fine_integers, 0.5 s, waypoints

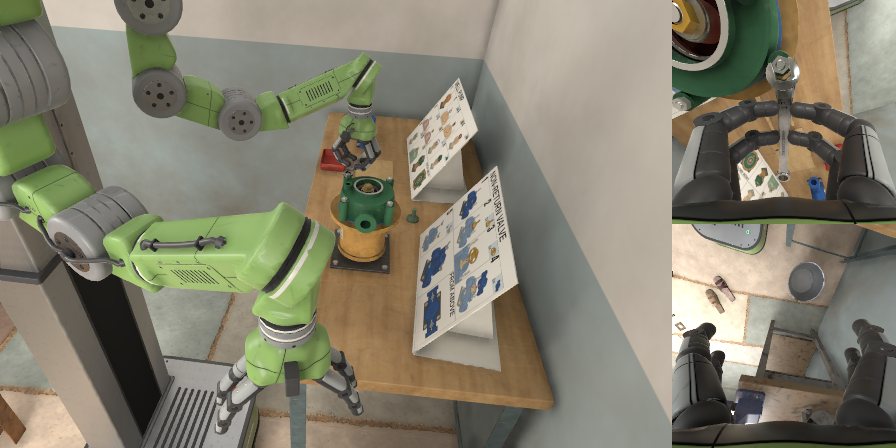R 446 -360 307, 0 -1 -100, 96 28 0, 126, tips 18 -82 142, 18 82 142, -18 82 142, -18 -82 142. L 479 396 208, 1 0 -100, -94 35 -1, 9, tips 18 13 129, 18 -12 131, -18 -12 130, -18 12 130. Base. Camera 511 -654 836, -6 78 -62, 99 11 5
44573,-35954,30730,18872,25052,-150,12610,1846,-8219,14196,1842,8197,14175,-1842,8232,14215,-1842,-8217,14201,47869,39621,20816,-17890,25766,-59,923,1812,1280,12948,1842,-1243,13069,-1842,-1184,12996,-1842,1213,13045,0,0,0

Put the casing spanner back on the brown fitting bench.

44540,-35950,30744,18869,25050,-147,12610,1846,-8274,14148,1842,8175,14185,-1842,8224,14222,-1842,-8215,14216,47927,40780,20874,-17834,25794,-55,0,1836,-201,12035,1742,1356,10674,-1942,1125,11573,-1892,-1386,10739,-6,5,2
